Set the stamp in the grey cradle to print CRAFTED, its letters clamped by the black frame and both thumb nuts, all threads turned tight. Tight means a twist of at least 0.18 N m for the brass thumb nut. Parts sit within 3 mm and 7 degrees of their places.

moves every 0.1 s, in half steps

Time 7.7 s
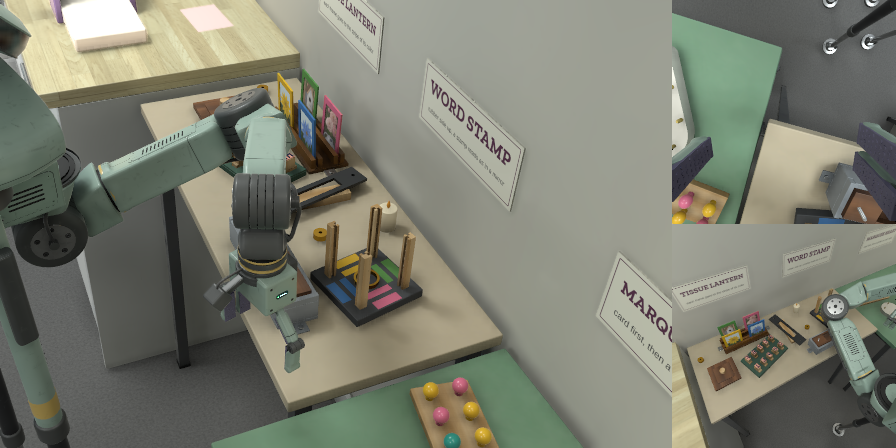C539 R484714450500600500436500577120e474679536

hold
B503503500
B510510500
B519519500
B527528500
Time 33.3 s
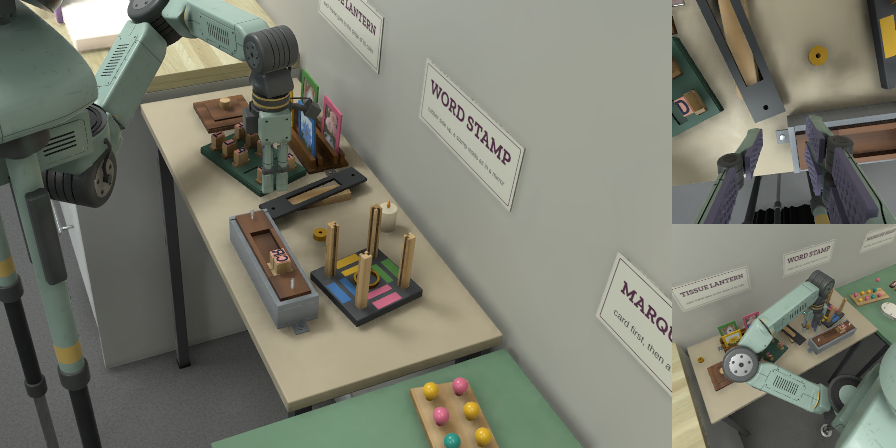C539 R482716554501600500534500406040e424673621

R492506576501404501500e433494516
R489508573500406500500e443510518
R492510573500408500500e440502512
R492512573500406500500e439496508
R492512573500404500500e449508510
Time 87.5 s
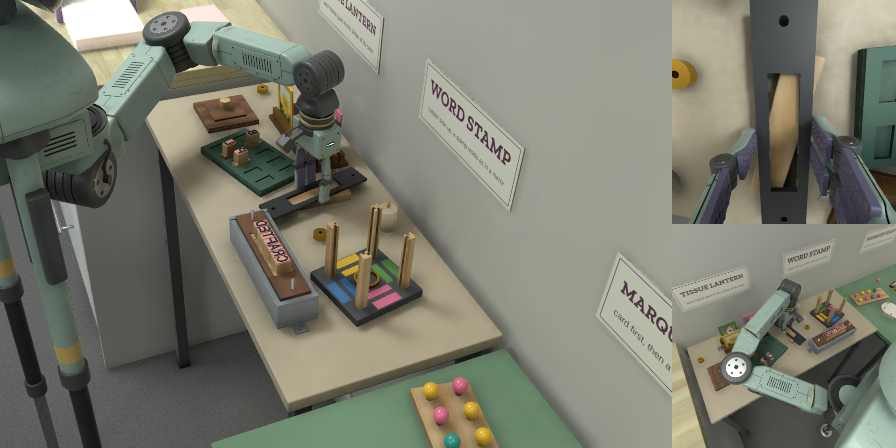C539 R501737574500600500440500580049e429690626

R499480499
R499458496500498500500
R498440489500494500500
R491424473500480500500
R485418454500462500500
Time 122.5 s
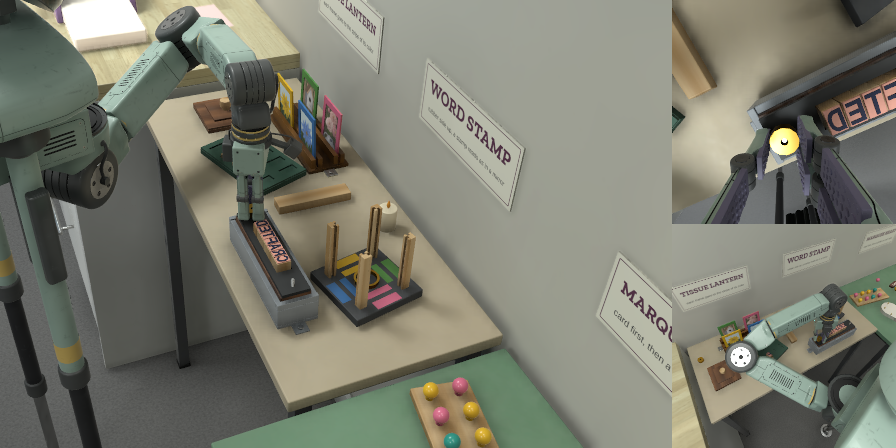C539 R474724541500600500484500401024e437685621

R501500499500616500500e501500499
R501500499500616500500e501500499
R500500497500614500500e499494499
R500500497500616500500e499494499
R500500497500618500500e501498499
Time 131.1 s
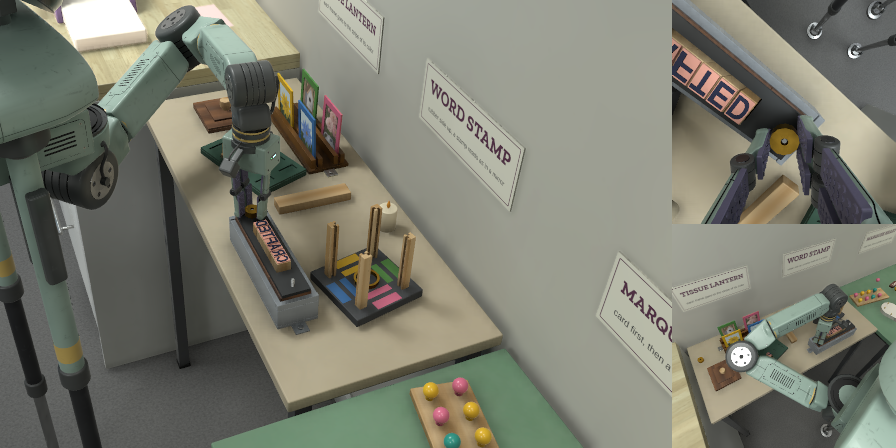C539 R474725541500600501416500554024e437684620

R500500497500616500500e504504499
R499500499500616500500e506510500
R499500499500618500500e500502500
R499500499500614500500e497496500
R500500500500614500500e499500501
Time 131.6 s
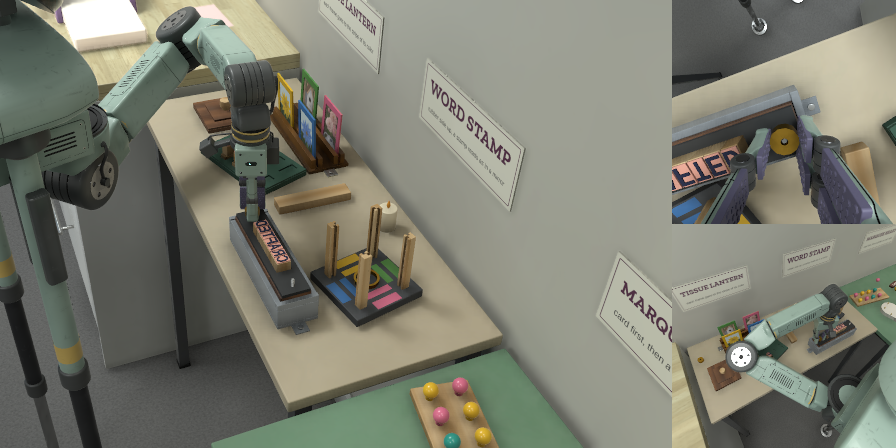C539 R474725541501600500504500600024e437685620

R500500500500614500500e500500500
R500500500500598500500
R500500500501578501500e518526499
R500500500501544501500
R500500500500516500500
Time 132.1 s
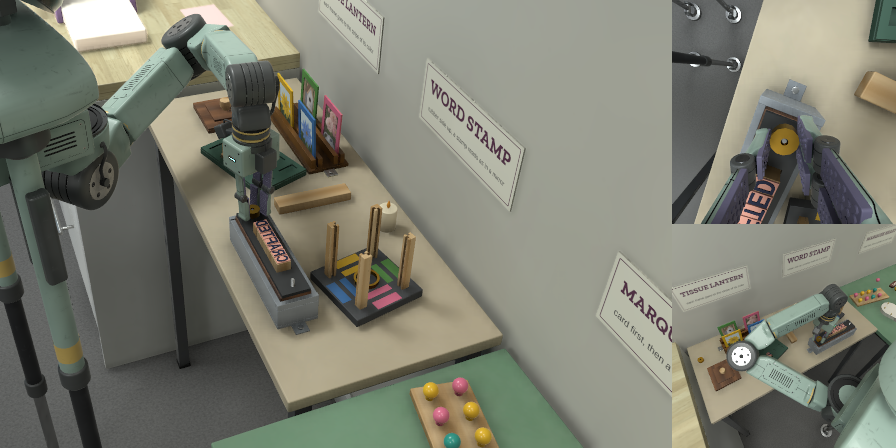C539 R474725541500600500572500569024e440689620

hold
hold
R500500500500500500510
R500500500500500500508
hold
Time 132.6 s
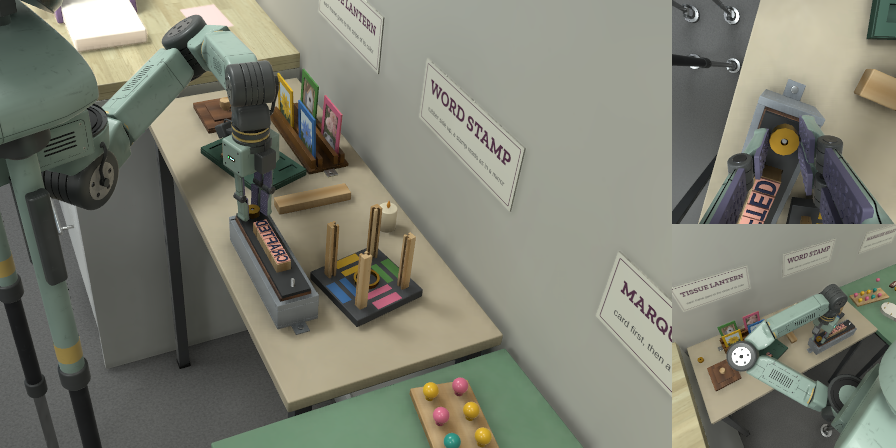C539 R474725541500600500573500569028e440689620

hold
R500500500500484500500
R500500500500458500500
R500500500500430500500
R500500500500404500500
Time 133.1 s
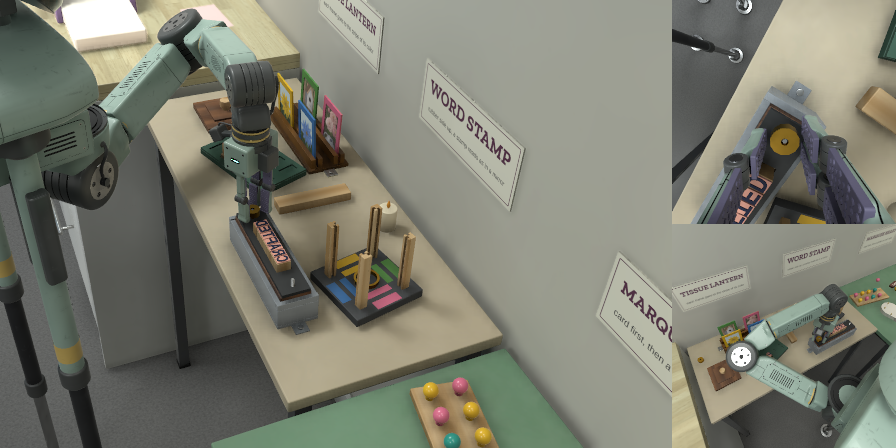C539 R474725541500600500551500586033e437685620

R500500500500390500500e455430493
R500498500500386500500e468450495
R500498500500384500500e493488498
R501500499499386499500e503508503
R501502501499386499500e500506503
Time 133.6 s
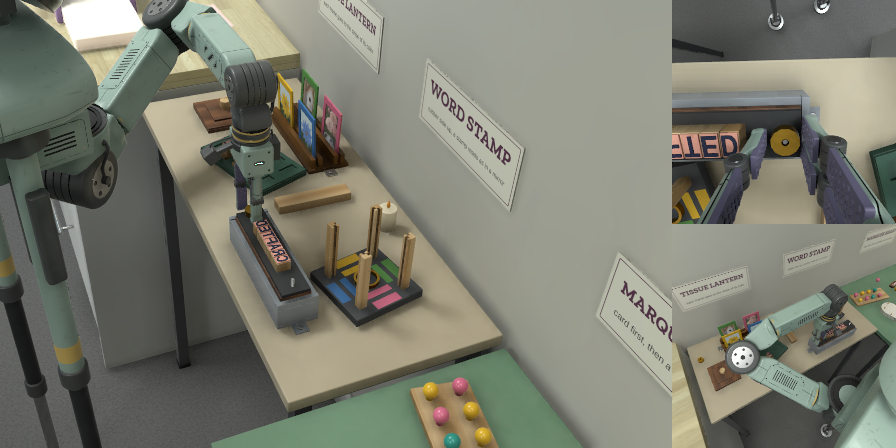C539 R474725540500600500454500589033e432676619

R500500500500384500500e499500501
R500500500499384501500e501502501
R500500500500384500500e501502501
R500500500500386500500e497496500
R500500500500386500500e497498500
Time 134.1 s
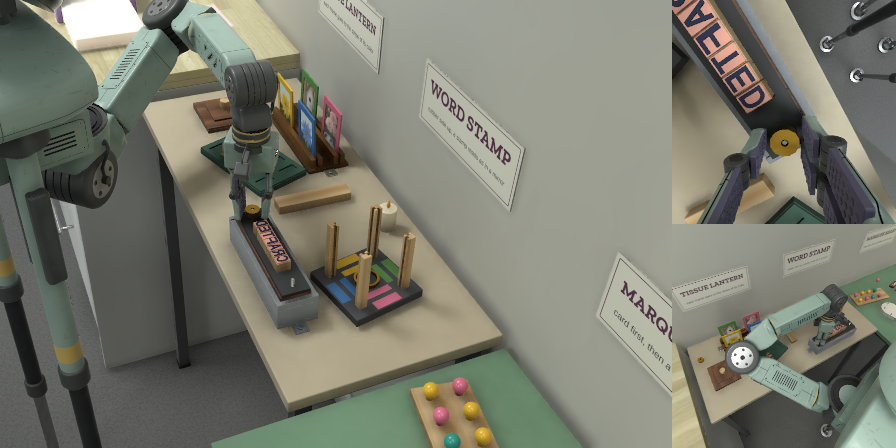C539 R474725541500600500401500515033e432676619

R500500500500384500500e501504501
R500500500500384500500e501504501
R500500500500386500500e497496500
R499500501500382500500e496496501
R499500501500382500500e500502503
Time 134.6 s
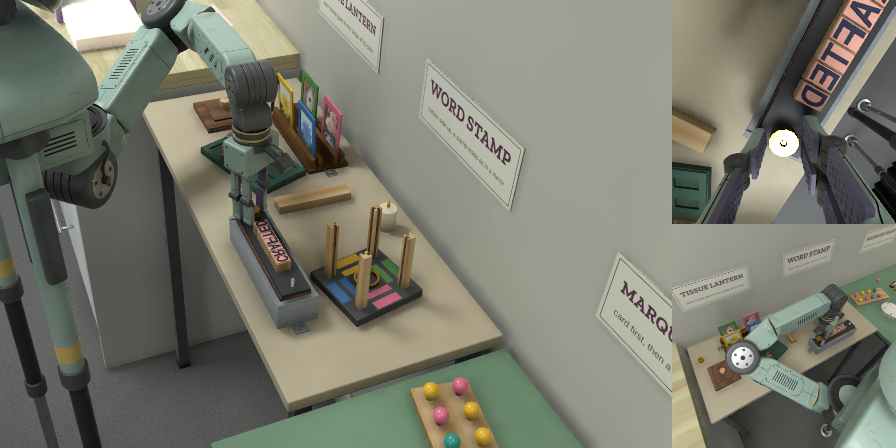C539 R474725541500600500437500422033e431676619

R500500500500386500500e500500500
R500500500500382500500e497496500
R500500500500382500500e497498500
R500500500500382500500e501504501
R500500500500384500500e500502500
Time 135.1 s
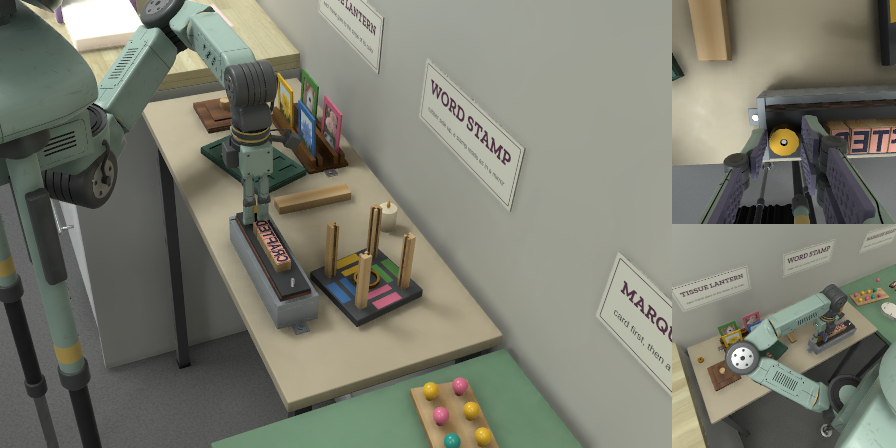C539 R474725541500600500535500406033e431676620

R500498500500384500500e497496500
R500500500500384500500e499496499
R500500500500392500500e490482495
R500500500500414500500e492486497
R500500500500440500500e500500500
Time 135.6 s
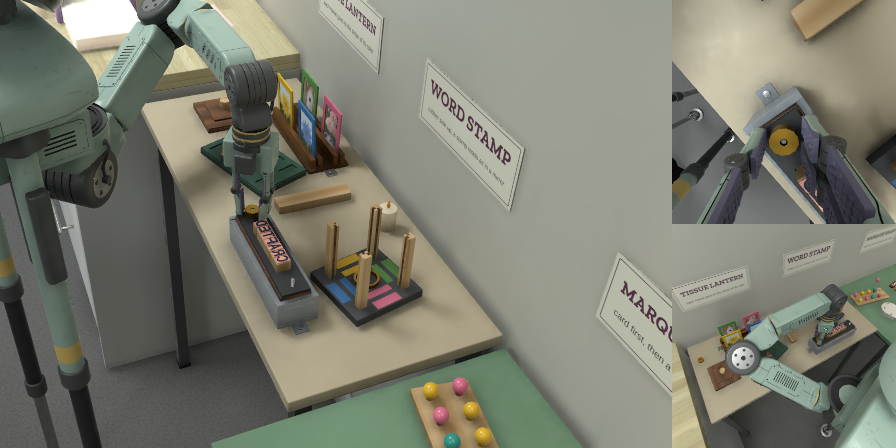C539 R474725541500600500599500485033e430673619

R500500500500472500500
R500500500
hold
R500500500500500500500
R500500500500500500483
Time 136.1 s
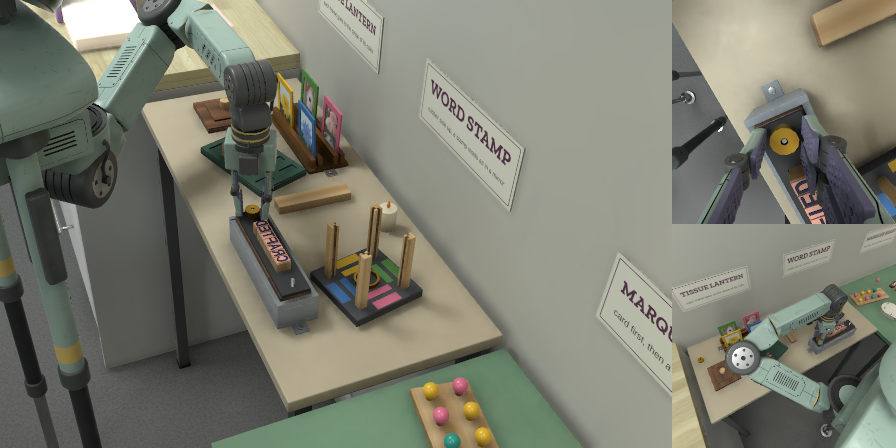C539 R474725541500600500600500498033e430674619

R500500500
hold
hold
hold
hold
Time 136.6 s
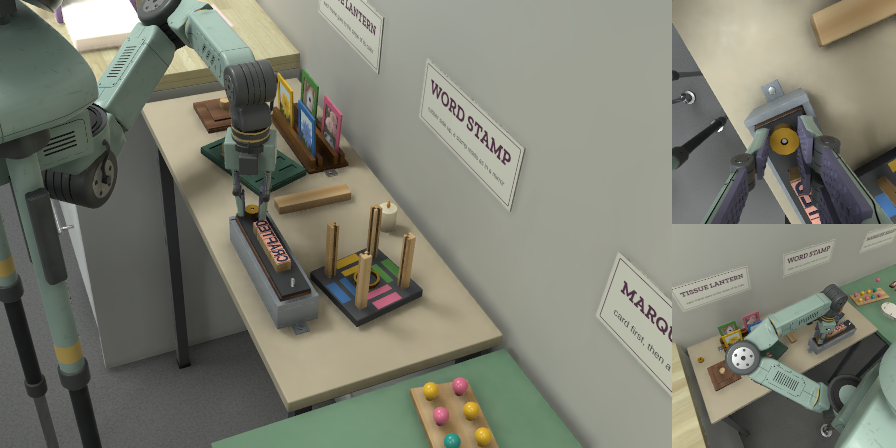C539 R474725541500600500600500497025e430674619

hold
hold
R500500500500514500500
R500500500500540500500e520530506
R500502500500570500500
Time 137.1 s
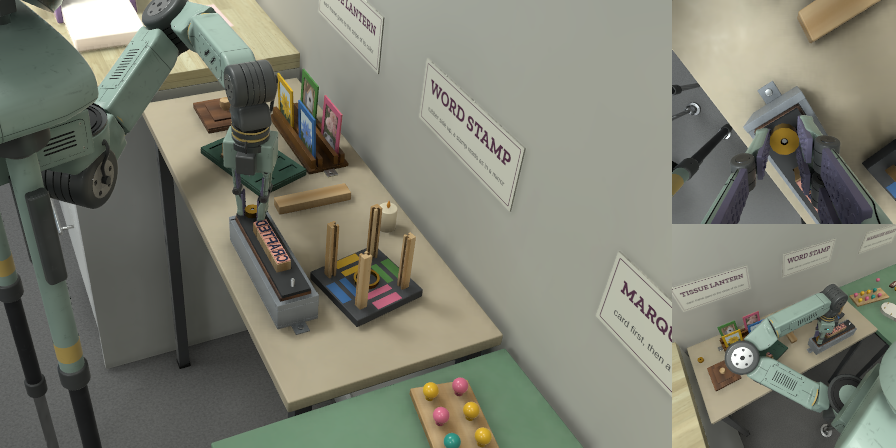C539 R474725541500600500598500479025e432676620

R500502500500594500500
R500502500500608500500e525542504
R501502499500614500500e513522502
R501502499500612500500e501504501
R501502499500612500500e500500500
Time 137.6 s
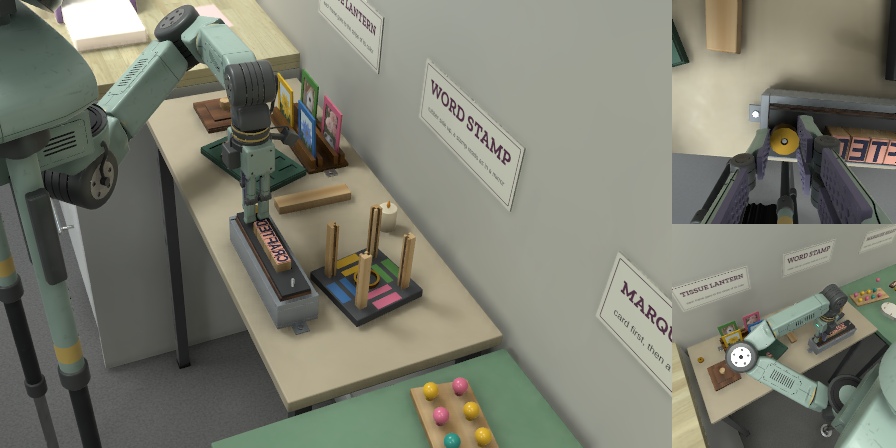C539 R474725541500600500537500407025e437684621

R500502500500614500500e503504500
R501502499500614500500e506508500
R501500499500612500500e501500499
R501500499500612500500e496492498
R501500499500614500500e497494500
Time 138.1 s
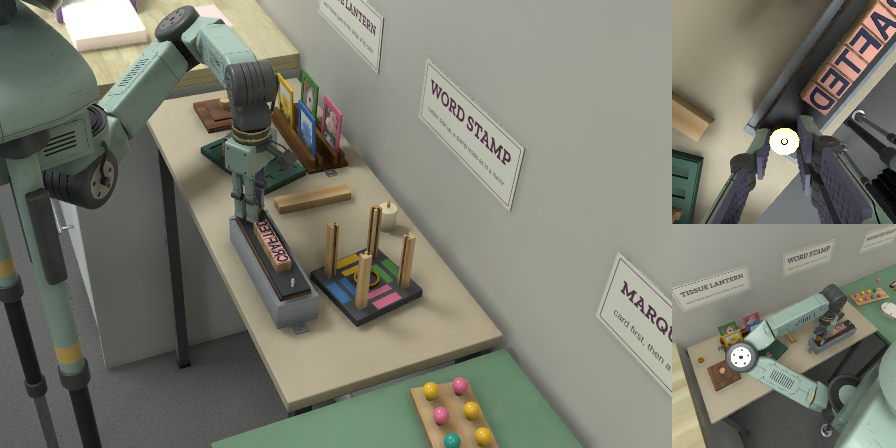C539 R474725541500600500440500420024e437684621

R500500497500612500500e501500499
R500500497500612500500e501498499
R500500497500614500500e503502500
R499500499500616500500e506508500
R500500500500616500500e503504500
